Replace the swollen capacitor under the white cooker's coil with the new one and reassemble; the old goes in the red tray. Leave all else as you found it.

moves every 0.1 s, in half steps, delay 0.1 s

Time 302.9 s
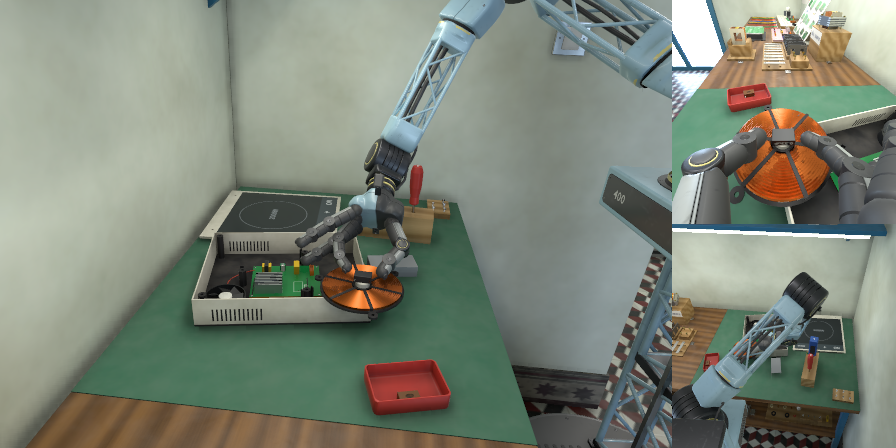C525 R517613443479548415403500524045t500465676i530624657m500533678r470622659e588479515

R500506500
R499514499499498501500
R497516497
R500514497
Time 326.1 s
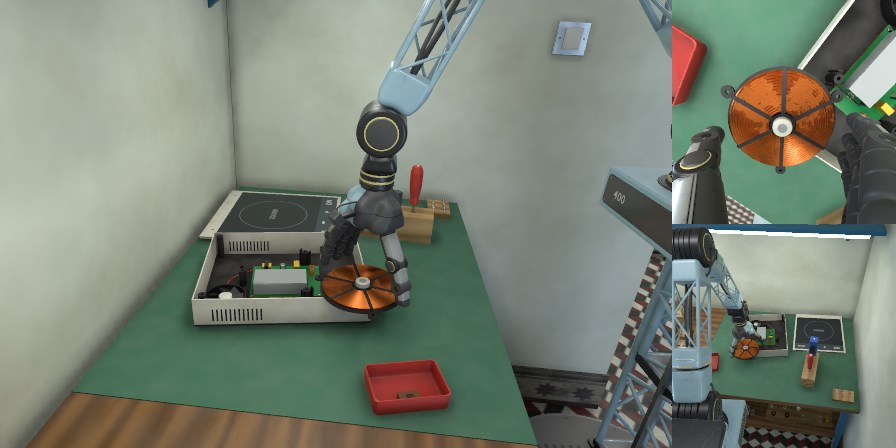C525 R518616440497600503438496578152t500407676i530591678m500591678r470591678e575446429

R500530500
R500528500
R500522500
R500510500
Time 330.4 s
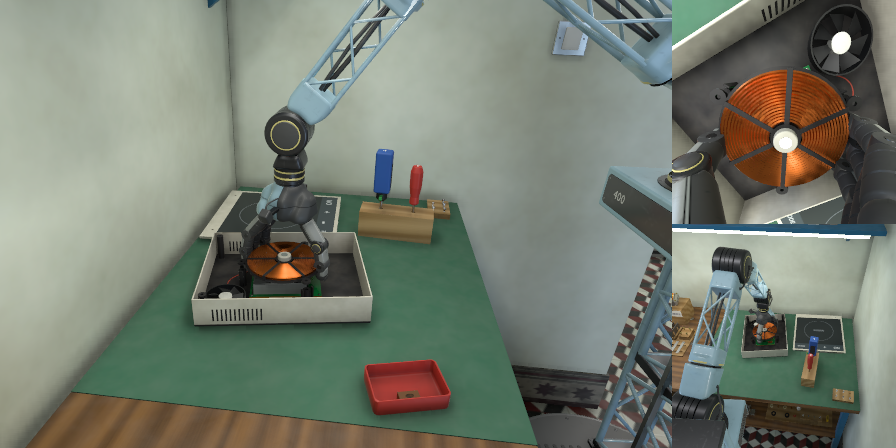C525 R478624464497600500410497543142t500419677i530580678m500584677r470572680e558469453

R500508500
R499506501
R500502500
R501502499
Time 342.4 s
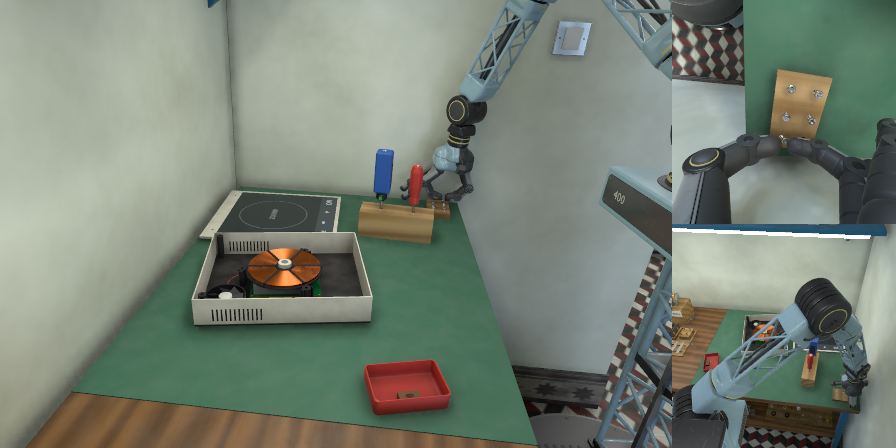C525 R586631578492599510401491506011t500482658i530623659m500516660r470619662e625462524

Ri500501499m500501500
Rm500501500
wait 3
R500496500
R501484499
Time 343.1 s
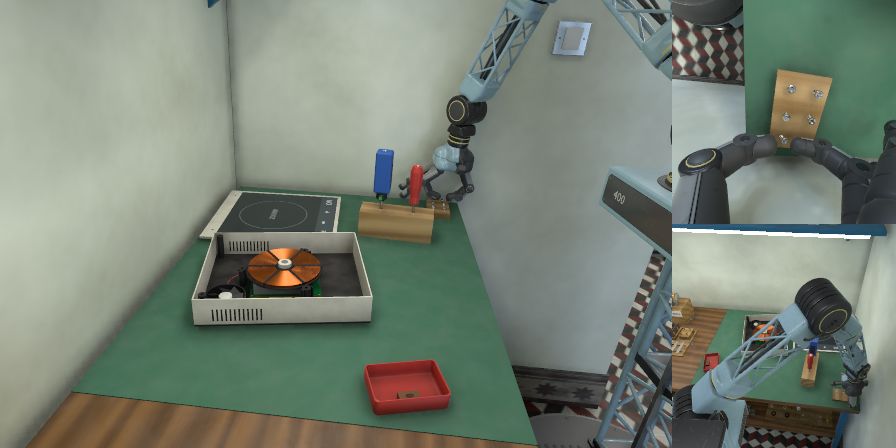C525 R586631578492599510401491506015t500480658i530625657m500518660r470623658e625462524

R501472499
R501470499
R500476500
R500488500
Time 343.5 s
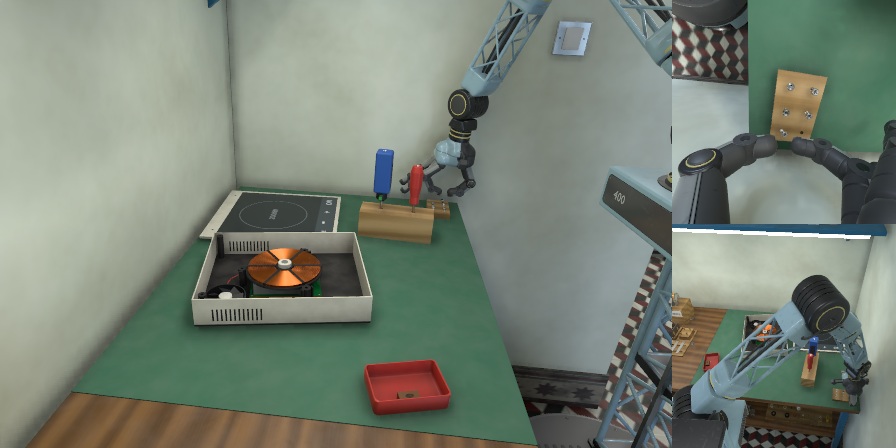C525 R587626578492599510401491506015t500480658i530625657m500518660r470623658e627458521

hold
hold
R499512501t500499500m500501500
R499524501501498499500
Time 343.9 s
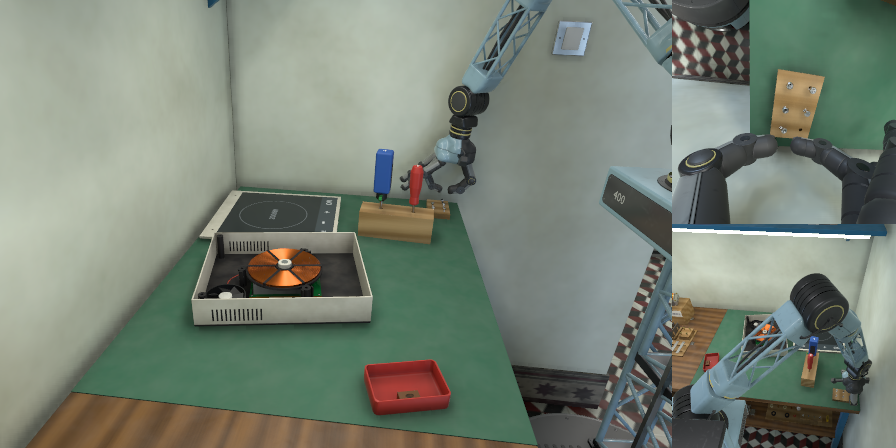C525 R587626578492599510401491506015t500480658i530625657m500518660r470623658e627459521

R499528501
R499522501500500500500
R500516500
R501514499t500501500m500499500
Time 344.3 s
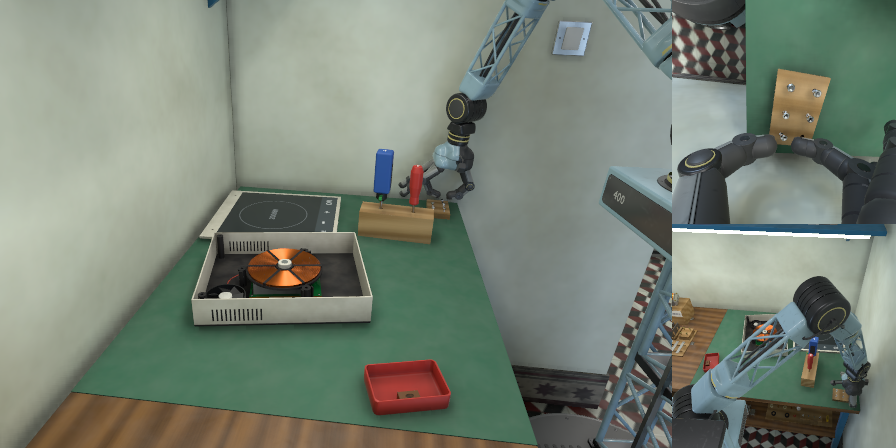C525 R586631579492599510401491505016t500479658i530625657m500519660r470623658e625462524

R501510499
R504502499
R506498500
R504496499
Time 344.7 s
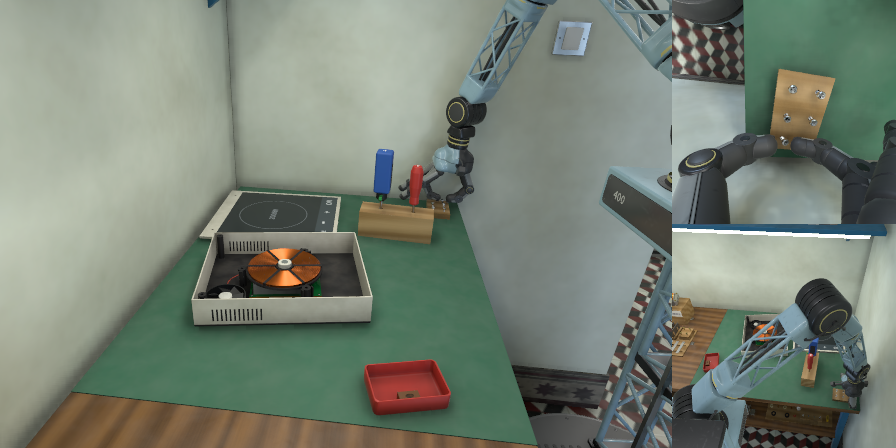C525 R587632578492599510401491505015t500480657i530625657m500518660r470623658e625463524

R504498499
R504498499
R503496500
R503496500
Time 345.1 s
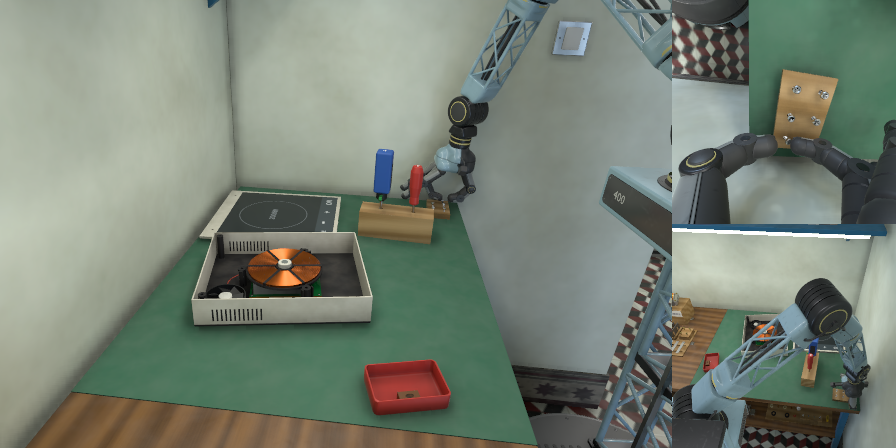C525 R588632578492599510401491505015t500480657i530625657m500518660r470623658e625462524

hold
Rt500501500m500499500
R497498500i500499501m500497499r500501499
R493498501i500501500m500499500
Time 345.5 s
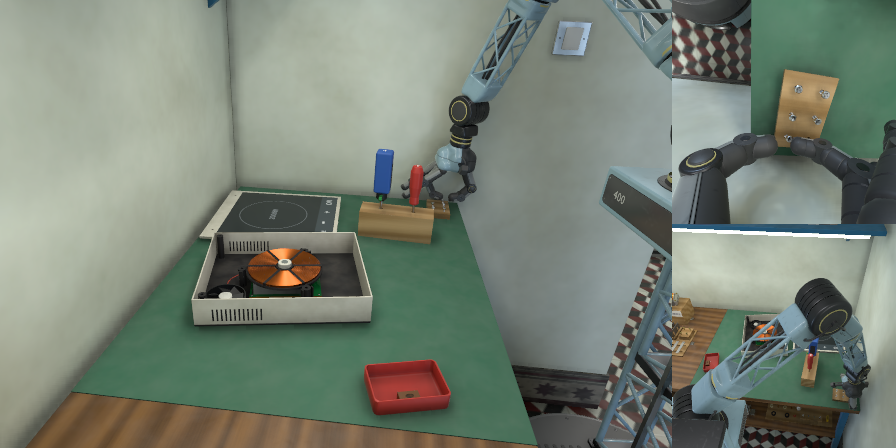C525 R588631578492599510401491505014t500480658i530625657m500518660r470623658e626462524

R492500500i500499501m500498499
R492502500i500499500m500500501r500502498
Ri500499500r500503497
Ri500504496
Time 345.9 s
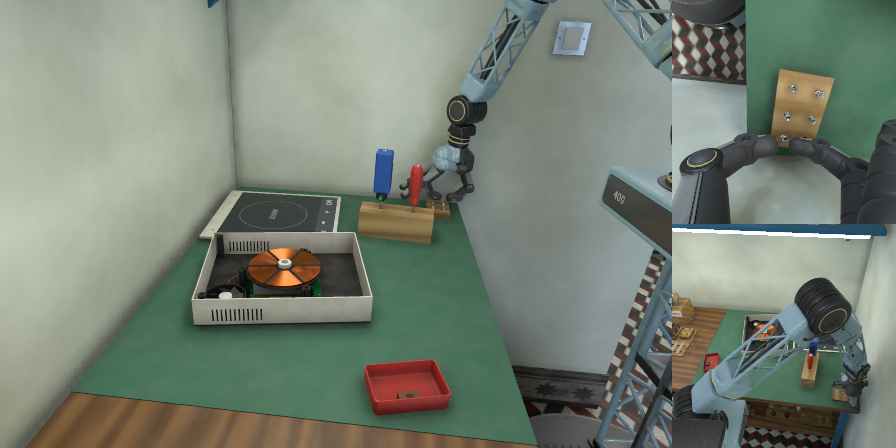C525 R586631578492599510401491505012t500481658i530621660m500516660r470622659e624462524

Ri500503497
Ri500503497
Rt500502500i500504496m500498499r500502498
Rt500505500m500494499
hold
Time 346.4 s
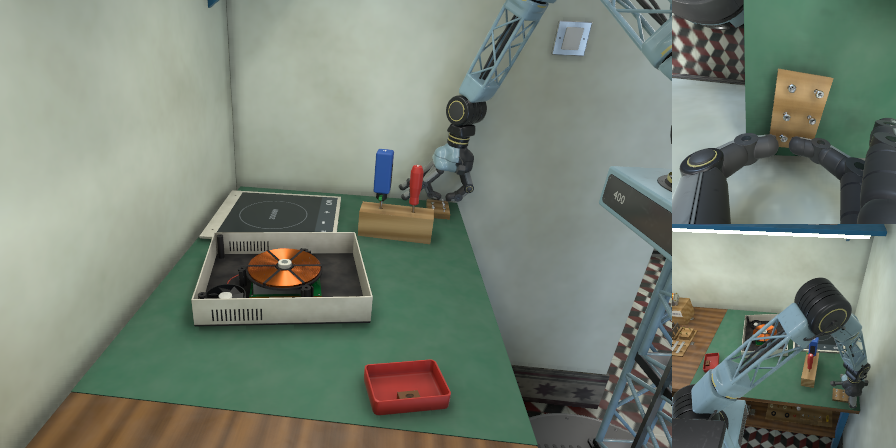C525 R586631578492599510401491505009t500482658i530619662m500515660r470622660e624462524

Rt500504500m500495500r500503497
Rt500504500m500495500
Rt500504500m500496500
Rt500499500m500499500
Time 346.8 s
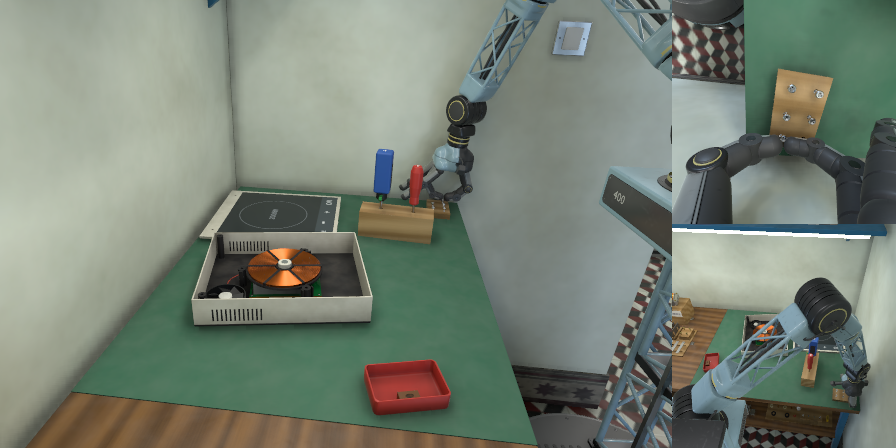C525 R586631578492599510401491505001t500486658i530619662m500510660r470621660e624462524

R500500500t500500499i500504496m500497498r500503498
Rt500502498i500501500m500494496r500499501
Rt500503497i500496503m500494496r500494505
Rt500504498i500493505m500495497r500492506
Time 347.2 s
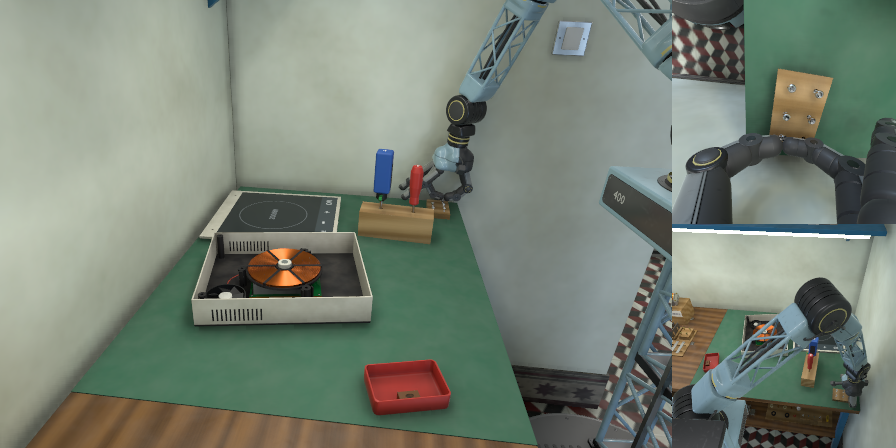C525 R586631578492599510401491505000t500487657i530618663m500507658r470620661e624462524

Ri500492506r500491507
Ri500494505m500496499r500493505
Rt500500499i500499500m500499500r500499500
Rt500496500i500508493m500506501r500508494
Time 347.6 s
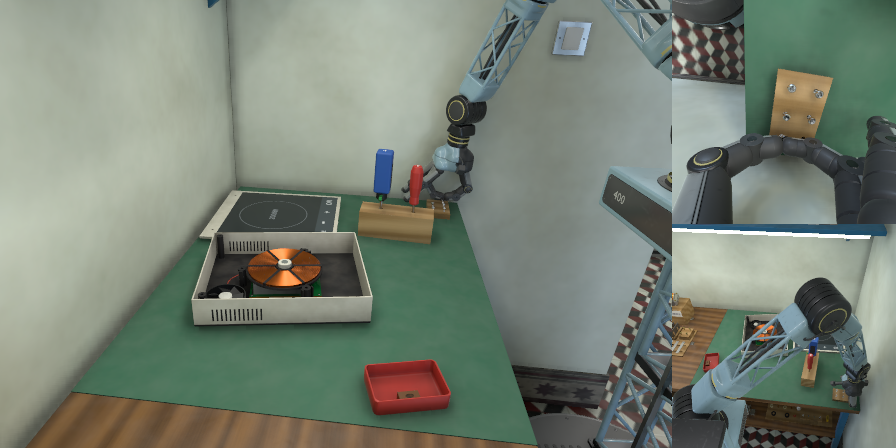C525 R586631578492599510401491505000t500487657i530611668m500507658r470611668e624462524

Rt500493501i500514489m500511501r500511491
Ri500513490r500511491
Rt500495501m500507501
Rr500503497
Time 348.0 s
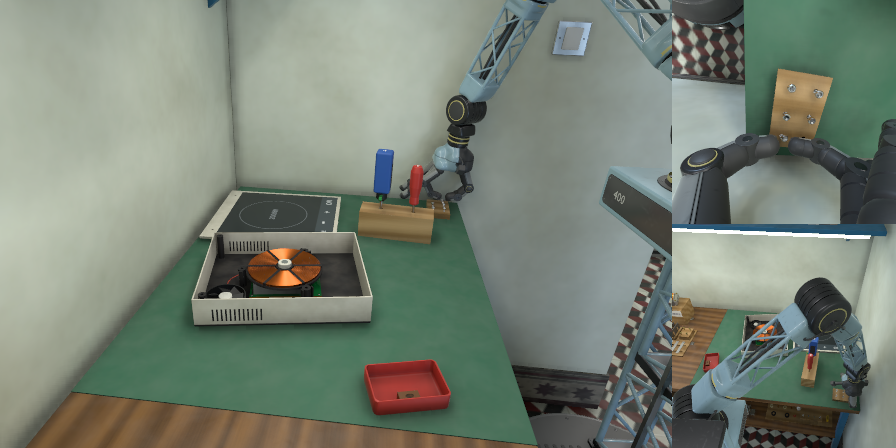C525 R586631579492599510401491505014t500480658i530625657m500518660r470620661e624462524

Rr500505496
hold
hold
Rr500504496
hold
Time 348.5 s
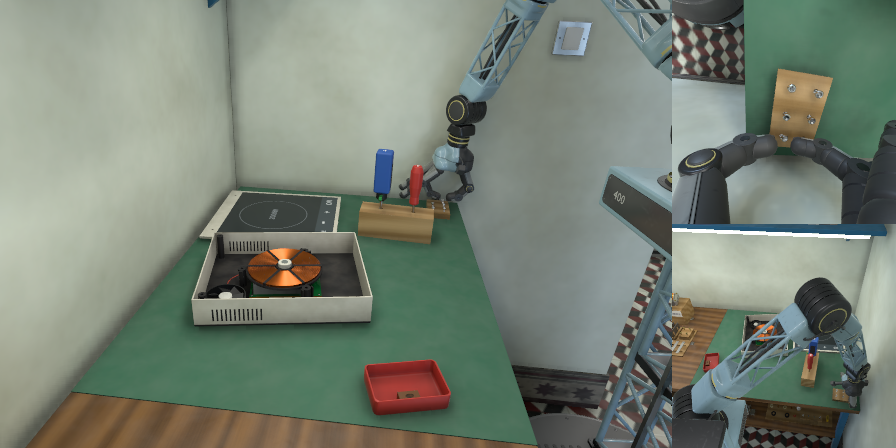C525 R586631579492599510401491505015t500480658i530625657m500518660r470622659e624462524

R501496499r500503497
R501486499r500504496
R501474499
R500470500
R500476500
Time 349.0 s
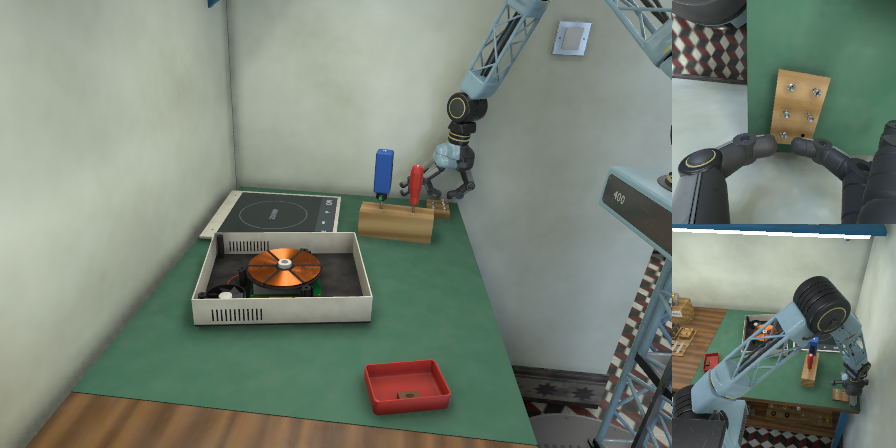C525 R587627578492599510401491505015t500479658i530625657m500518660r470622660e626459522

R500488500
hold
hold
hold
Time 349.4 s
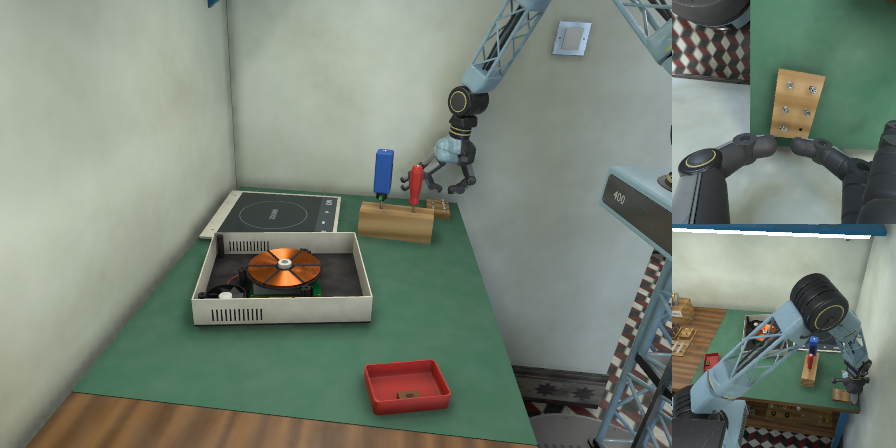C525 R587625578492599510401491505015t500479658i530625657m500518660r470622660e626458521

R499508496508500500500t500499500m500501500
R499516493516500499500t500499500
R498522491516500499500t500499500
R497522494514500501500t500501500
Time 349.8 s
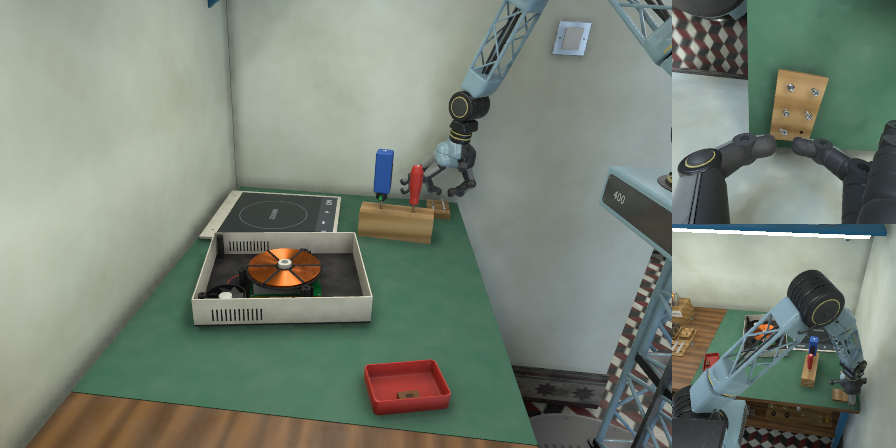C525 R586628577492598518400491504017t500479658i530625657m500519660r470622660e620458518

R501522499t500501500
R500520500504500499500r500503497
R504512502m500499500r500505496
R503504500
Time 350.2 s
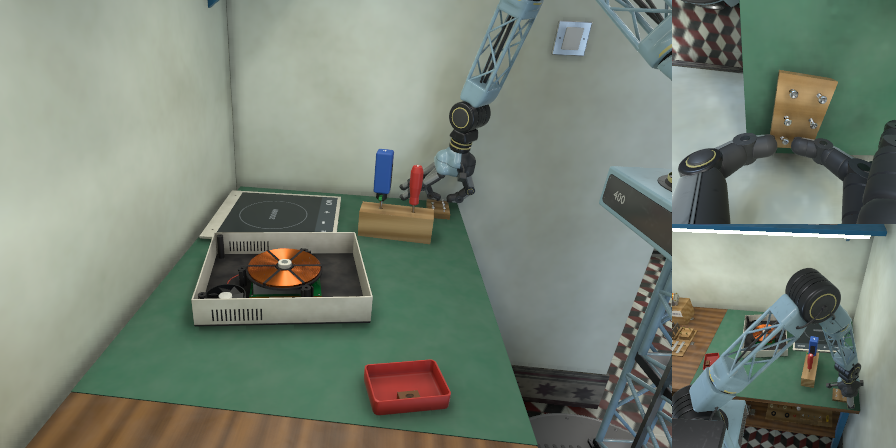C525 R587632578492597522400491504016t500480658i530625657m500519660r470622660e615460518

R504498499r500503497
R504498499
R503496500
R506496500
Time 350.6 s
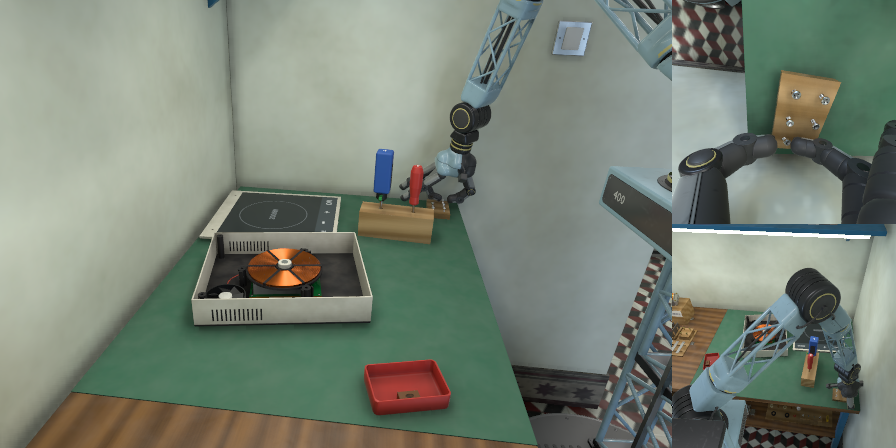C525 R587632578492597522400491504015t500480658i530625657m500518660r470625657e615460518

hold
R504498499
hold
Rt500501500m500499500
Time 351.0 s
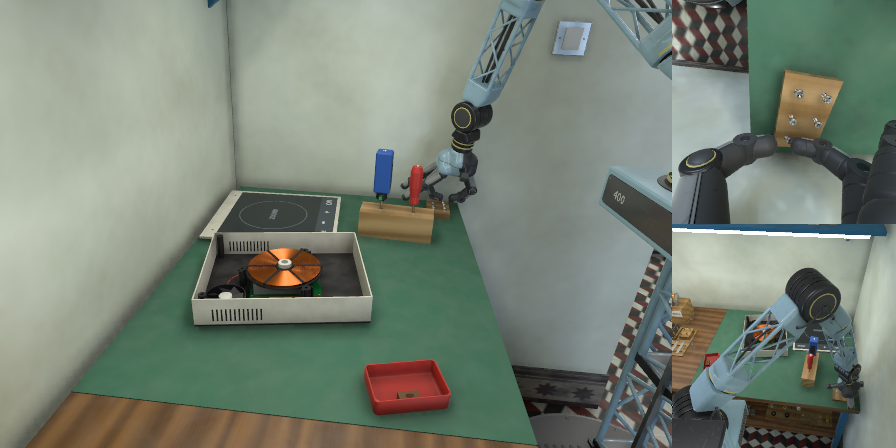C525 R588631578492597522400491504015t500480658i530625657m500518660r470625657e616459518

R497500500t500501499i500499501m500498499r500498502
R493500501t500501500i500499500m500499500r500500501
R490498501m500499500
R492498500t500503499i500498502m500496499r500497503
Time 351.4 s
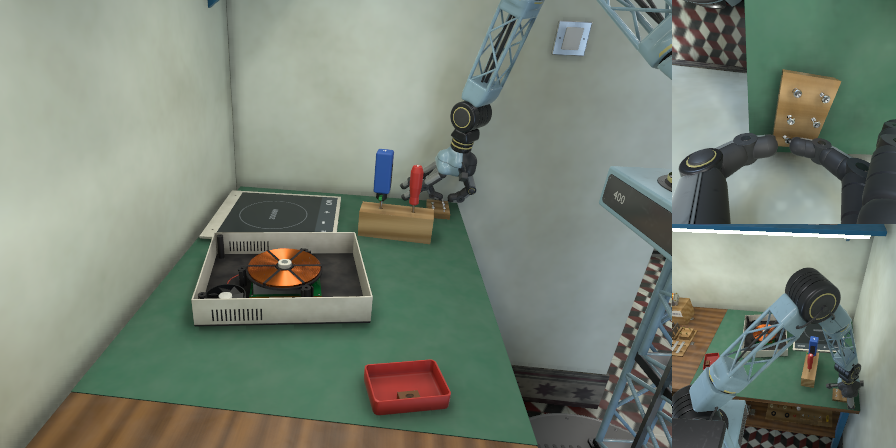C525 R587631578492597522400491504013t500480658i530621660m500517659r470625657e615460517

Rt500501500i500503497m500500501r500500499
Ri500504497r500501499
R500500500i500505496
hold
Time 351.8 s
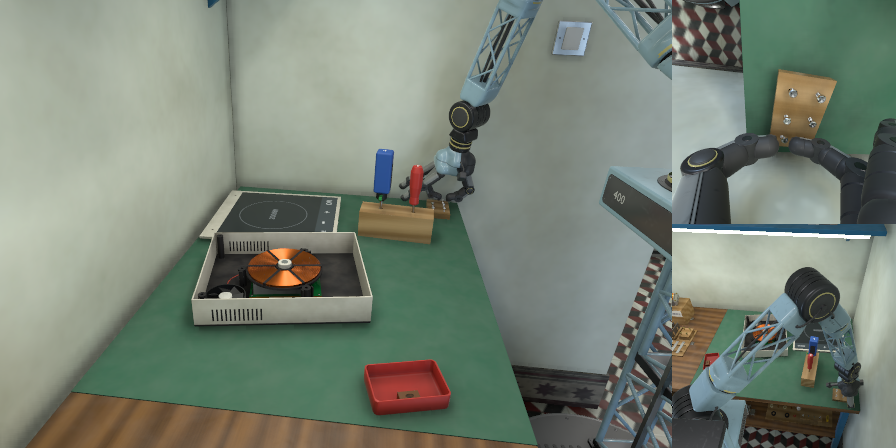C525 R586631578492597522400491504012t500482658i530624658m500517660r470625657e615460517

Rt500501501i500502498m500498500
R500500500t500505500m500495500
Rm500495500
Rt500505500m500495500
Rt500504500m500495500
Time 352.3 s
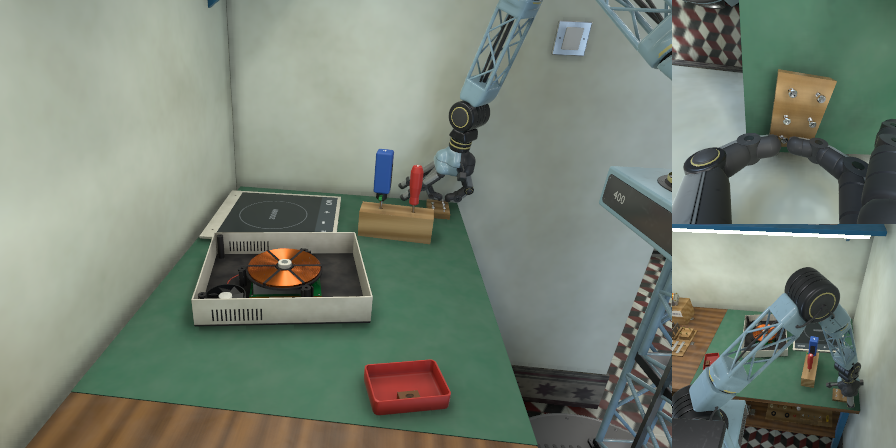C525 R586631578492597522400491504003t500486658i530623659m500512660r470625657e615460517

Rt500504500m500495500
Rt500504500
Rt500500499i500502498m500498498
Rt500502498i500499500m500495497r500497503
